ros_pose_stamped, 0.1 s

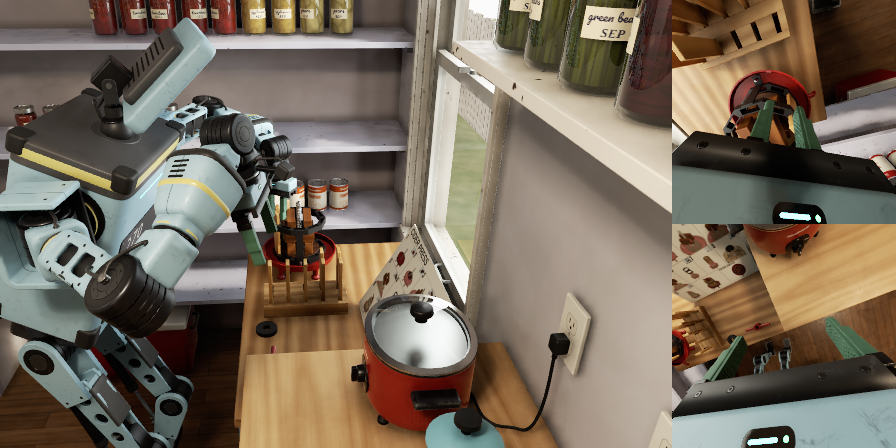R 443 -234 490, 26 0 -97, 0 -100 0, 110. L 350 400 230, -1 0 -100, -93 37 1, 28. Base. Camera 638 -1146 1004, -6 89 -46, 100 8 1
right_pose: {position: {x: 0.4427, y: -0.2342, z: 0.4903}, orientation: {x: 0.991, y: 0.001, z: 0.130, w: 0.000}}
right_gripper: {position: 0.1100}
left_pose: {position: {x: 0.3504, y: 0.4002, z: 0.2299}, orientation: {x: 0.561, y: -0.828, z: -0.003, w: 0.007}}
left_gripper: {position: 0.0279}
base: {forward: 0.0000, left: 0.0000, turn_left: 0.000}

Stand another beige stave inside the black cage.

right_pose: {position: {x: 0.4428, y: -0.2343, z: 0.4902}, orientation: {x: 0.991, y: 0.001, z: 0.130, w: 0.000}}
left_pose: {position: {x: 0.3514, y: 0.3473, z: 0.2289}, orientation: {x: 0.624, y: -0.781, z: -0.002, w: 0.007}}
left_gripper: {position: 0.0319}
base: {forward: 0.0000, left: 0.0001, turn_left: 0.000}
